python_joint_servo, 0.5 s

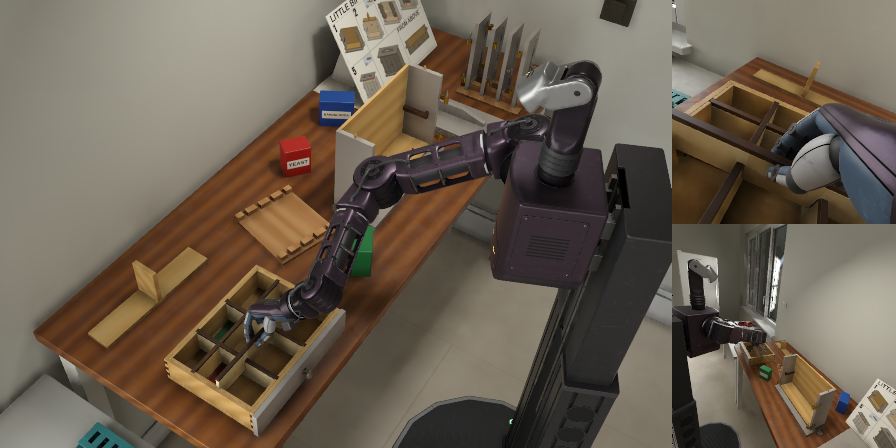R joints 69 -2 -102 72 24 -71 129, 565 135 87, 23 32 -92, 89 -45 7, 3, tips 12 31 104, 19 47 105, 5 47 105, -8 36 47, -19 35 43. Torso joints 775. Base. Camera 279 1034 1396, 10 -69 -72, -99 -16 2
arm.servo_j([1.212, -0.027, -1.786, 1.263, 0.427, -1.242, 2.243])
arm.gripper.move(0.003)
arm.move_thumb(0.012, 0.031, 0.104)
arm.move_index(0.019, 0.047, 0.105)
arm.move_middle(0.005, 0.047, 0.105)
arm.move_ring(-0.008, 0.036, 0.047)
arm.move_little(-0.019, 0.035, 0.043)
torso.move(0.775)
base.move(0.000, 0.000, 0.000)

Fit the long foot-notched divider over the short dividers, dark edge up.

arm.servo_j([1.095, -0.036, -1.696, 1.185, 0.309, -1.214, 2.177])
arm.gripper.move(0.000)
arm.move_thumb(0.014, 0.044, 0.100)
arm.move_index(0.018, 0.041, 0.103)
arm.move_middle(0.005, 0.040, 0.101)
arm.move_ring(-0.008, 0.036, 0.046)
arm.move_little(-0.018, 0.035, 0.043)
